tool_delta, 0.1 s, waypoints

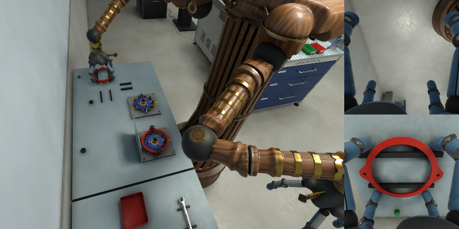R -411 892 1083, 0 100 0, -47 0 -88, 155, tips 0 -87 179, 88 0 179, 0 88 179, -88 0 179. L 509 652 179, 0 100 0, -85 0 52, 195, tips 0 110 179, 110 0 179, 0 -110 179, -110 0 179. Base. Camera 1763, 7 77 64, 100 -9 0

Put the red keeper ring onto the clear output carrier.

R500500500500500499501t500500500i500500500m500500500r500500500 L500499500 B500500500
